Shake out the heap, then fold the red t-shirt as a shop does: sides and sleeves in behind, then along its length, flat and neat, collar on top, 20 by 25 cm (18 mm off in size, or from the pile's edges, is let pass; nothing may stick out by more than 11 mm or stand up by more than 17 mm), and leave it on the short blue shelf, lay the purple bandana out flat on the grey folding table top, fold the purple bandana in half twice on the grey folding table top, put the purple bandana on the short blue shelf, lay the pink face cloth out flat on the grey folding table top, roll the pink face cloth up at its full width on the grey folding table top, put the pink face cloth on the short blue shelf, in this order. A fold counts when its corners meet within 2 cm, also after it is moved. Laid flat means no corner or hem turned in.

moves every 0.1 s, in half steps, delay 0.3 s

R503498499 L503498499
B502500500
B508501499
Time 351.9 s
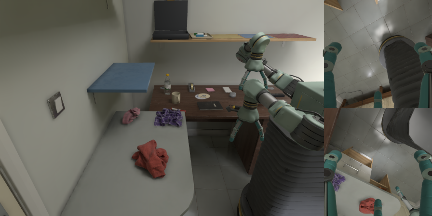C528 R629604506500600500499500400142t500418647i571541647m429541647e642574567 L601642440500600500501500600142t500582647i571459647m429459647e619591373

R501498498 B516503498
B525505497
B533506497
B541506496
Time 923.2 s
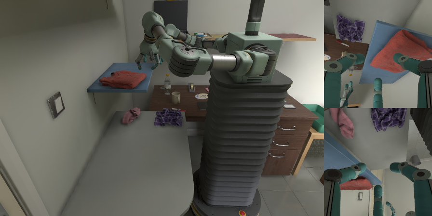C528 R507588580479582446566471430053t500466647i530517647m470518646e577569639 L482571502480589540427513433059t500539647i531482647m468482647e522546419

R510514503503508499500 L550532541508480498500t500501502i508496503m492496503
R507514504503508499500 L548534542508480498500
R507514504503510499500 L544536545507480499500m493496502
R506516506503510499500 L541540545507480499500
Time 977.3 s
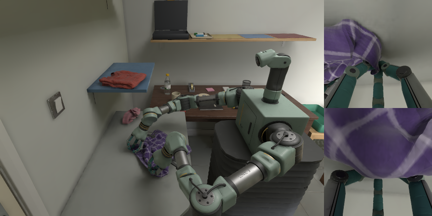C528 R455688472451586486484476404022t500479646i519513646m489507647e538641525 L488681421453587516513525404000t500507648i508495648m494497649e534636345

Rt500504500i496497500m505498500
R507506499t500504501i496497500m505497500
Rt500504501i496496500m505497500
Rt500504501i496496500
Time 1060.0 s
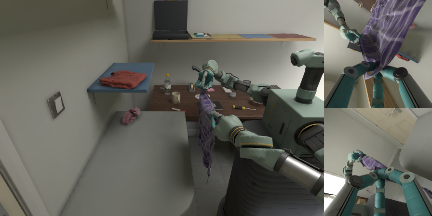C528 R556598489463517409504598517000t500499646i508503643m495509647e626627577 L550598408477517596453584473000t500503647i506492647m493496648e613593301

hold
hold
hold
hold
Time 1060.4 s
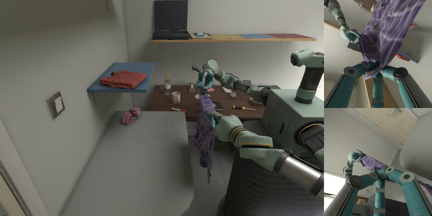C528 R556598489463517409504598517000t500499646i508503643m495509647e626627577 L550598408477517596453584473000t500503647i506492647m493496648e613593301

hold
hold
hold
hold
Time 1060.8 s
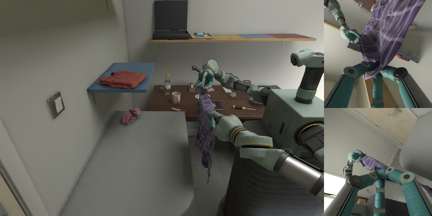C528 R556598489463517409504598517000t500499646i508503643m495509647e626627577 L550598408477517596453584473000t500503647i506492647m493496648e613593301

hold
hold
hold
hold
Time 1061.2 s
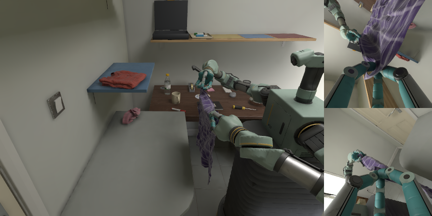C528 R556598489463517409504598517000t500499646i508503643m495509647e626627577 L550598408477517596453584473000t500503647i506492647m493496648e613593301

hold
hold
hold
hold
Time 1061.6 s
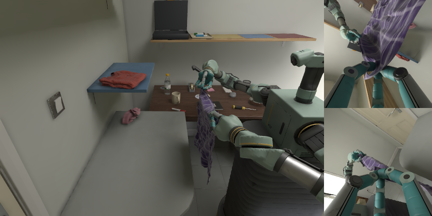C528 R556598489463517409504598517000t500499646i508503643m495509647e626627577 L550598408477517596453584473000t500503647i506492647m493496648e613593301

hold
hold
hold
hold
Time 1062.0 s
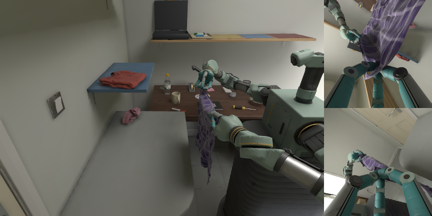C528 R556598489463517409504598517000t500499646i508503643m495509647e626627577 L550598408477517596453584473000t500503647i506492647m493496648e613593301

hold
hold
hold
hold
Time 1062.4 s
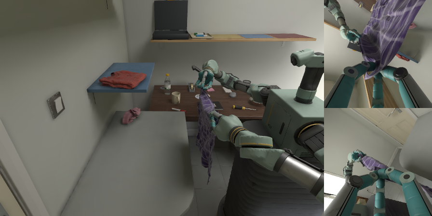C528 R556598489463517409504598517000t500499646i508503643m495509647e626627577 L550598408477517596453584473000t500503647i506492647m493496648e613593301

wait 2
R502508501501500498500 L501510498
R502522501 L502524496498498499500
R499544502502502496500 L498544495
R497558501502504496500 L498556495496496498500
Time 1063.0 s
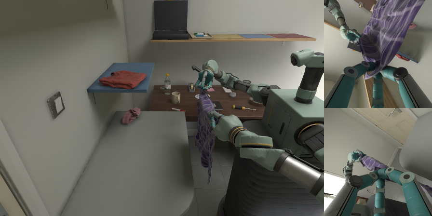C528 R556598489463517409504598517000t500499646i508503643m495509647e626627577 L550598408477517596453584473000t500503647i506492647m493496648e613593301

R496566503502504496500 L496566495497496496500
R494568503502504496500 L496570495497496496500
R494570503503504495500 L493570496496496495500
R494570503503506495500e519510503 L491570495496494495500
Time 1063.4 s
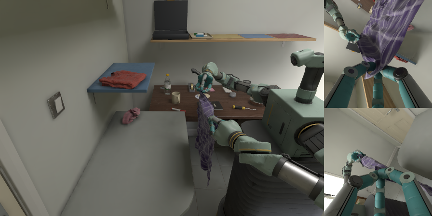C528 R555604489462519409505598518000t500499646i508503643m495509647e628628577 L549604408476518595454584472000t500503647i506492647m493496648e613596301

R492570502502506492500 L490568497497492494500
R492570502503508490500 L490570497496492491500
R489568503502508488500 L489570499497492489500
R489568503502510488500 L489570499496492486500
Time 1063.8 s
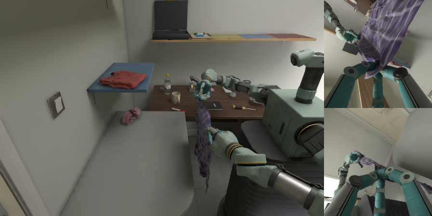C528 R554615490461520410508598519000t500499646i508503643m495509647e632631578 L548615407474520594456585470000t500502647i506492647m493496648e612600300

R486568504502510488500 L487568500498490487500
R487566502501510489500 L485566499498490487500
R487558502500508491500 L488556498498492492500
R490544501500506491500 L490542497497494494500
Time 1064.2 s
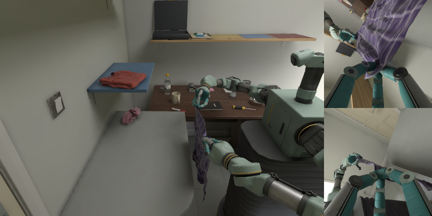C528 R552627490458524412514597519000t500499646i509503643m495509647e634633578 L546627407471523593462586466000t500502647i506492647m493496648e610604301

R495526502 L496524498
L498510499499498497500
hold
hold
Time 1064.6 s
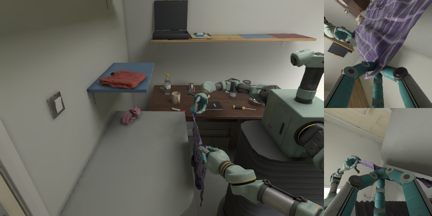C528 R549639491455527415522596519000t500499646i509503643m495509647e635635578 L543639407468527591470588463000t500502647i506492647m493496648e607607301

hold
hold
hold
hold
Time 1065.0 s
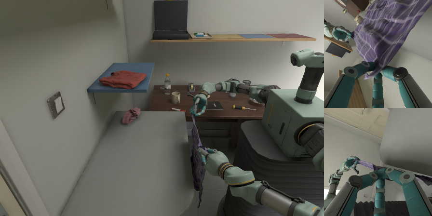C528 R549641491455528415524595519000t500499646i509503643m495509647e634636578 L543641407467528590471588463000t500502647i506492647m493496648e607607302

hold
hold
hold
hold
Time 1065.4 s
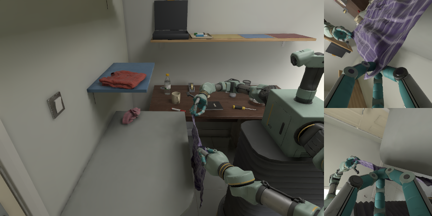C528 R549641491455528415524595519000t500499646i509503643m495509647e634636578 L543641407467528590471588463000t500502647i506492647m493496648e607607302

hold
hold
hold
hold
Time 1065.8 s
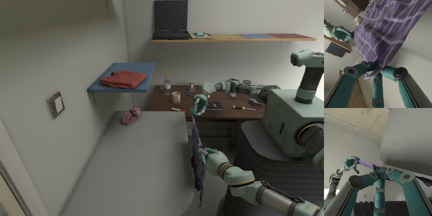C528 R549641491455528415523595519000t500499646i509503643m495509647e634636578 L543641407467528590471588463000t500502647i506492647m493496648e607607302

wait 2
R500504500499502497500 L500504500499500497500
R496514500498502495500 L497514501500498496500
R490528501497504489500 L491528500499498493500
R486536501497504485500 L487536500499496490500
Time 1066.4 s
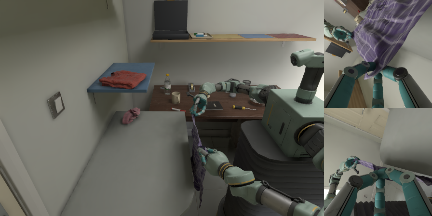C528 R549641491455528415523595519000t500499646i509503643m495509647e634636578 L543641407467528590471588463000t500502647i506492647m493496648e607607302

R483542502496506482500 L482542499500496488500
R481544501496506482500 L481542501500496487500
R478542502496508482500 L478542502500496487500
R477542501495508479500 L478542502500496487500
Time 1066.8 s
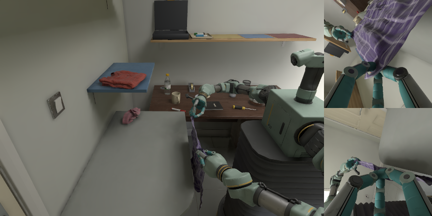C528 R548644491455528415527595517000t500499646i509503643m495509647e633637577 L541644407467529590474589462000t500502647i506492647m493496648e605609302

R476540503495508479500 L476540503499496486500
R474540502495506479500 L474540502500496484500
R471538503495508479500 L472538501500494484500
R471536503495510477500 L470538502501492482500
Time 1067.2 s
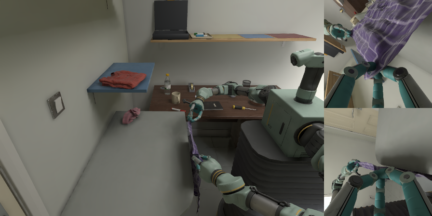C528 R543653491455532416539591513000t500499646i509503643m495509647e631641576 L537653407468531589483591462000t500503647i506492647m493496648e601611305

R470534502496510475500 L470534502499492481500
R470534502496512475500 L467534502500492479500
R465532501494512474500 L467532502500492479500
R464532503495512472500 L465532501500492479500
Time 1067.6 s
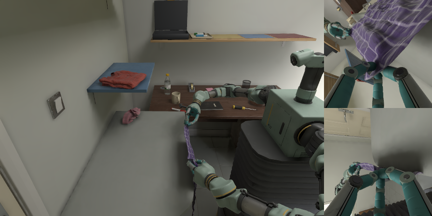C528 R538660491456535417551586508000t500499646i509503643m495509647e627644573 L532660407468535588493592461000t500503647i506492647m493496648e596614307

R462528502495512472500 L462528502500490479500
R462528502496512473500 L462528502498490478500
R461524501494512474500 L460524503498490478500
R460524503495512472500 L458524502498490478500
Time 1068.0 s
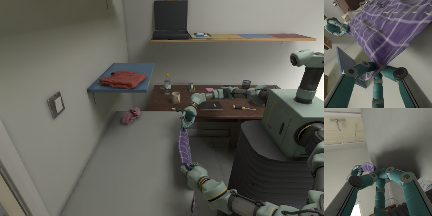C528 R532666492456538419564577501000t500499646i509503643m495509647e622646571 L526666408469538587505592461000t500502647i506492647m493496648e591614312

R457520504494514474500 L457520504499490481500
R455520503496516475500 L457520504499488481500
R455516503496518477500 L456516501498486483500
R456516501498518478500 L456514501498486483500
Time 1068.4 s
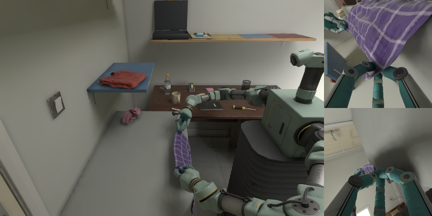C528 R526671492457543420575565494000t500499646i509503643m495509647e616647567 L519671408469543585519590461000t500502647i506491647m493496648e585613317

R455514503498518478500 L455514503498486483500
R455514503498516478500 L454514505498486483500
R453512502496516477500 L452512504498484483500
R453510502496516477500 L452510504498484483500
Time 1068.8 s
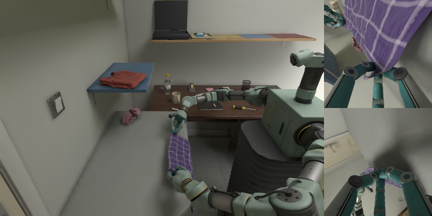C528 R518675493456547423583554485000t500499646i509503643m495509647e610647564 L512675409468547582531587462000t500502647i506491647m493496648e579612323

R453508502498518478500 L452508504498486483500
R452506504498518478500 L453508502498486483500
R453506502499518481500 L452506504499486486500
R452506504498518483500m527478475 L452504504498486487500
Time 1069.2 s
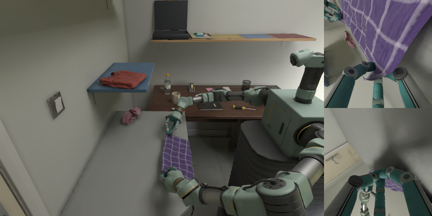C528 R509678494456551426588542476000t500499646i509503643m495509647e603646559 L503677410466551579543583465000t500502647i506491647m493496648e574611329

R453504502499516486500 L452504504498486487500
R452504501498516487500 L452504504497486489500
R452504501500516488500 L452504504499484490500e474516547
R452502501500518488500 L452504504499484490500e476526544
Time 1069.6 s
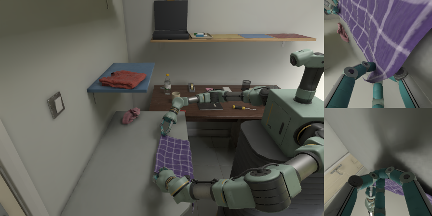C528 R502679494455555430589532468000t500499646i509503643m495509647e596645554 L496679410465555576553579467000t500502647i506491647m493496648e569610337

R453502502500518487500 L453502502499484490500e477530542
R453498502500516488500 L453500502499486490500e476528548
R461500501500514488500 L462500502498488492500
R470498502499510493500 L470498502498490495500
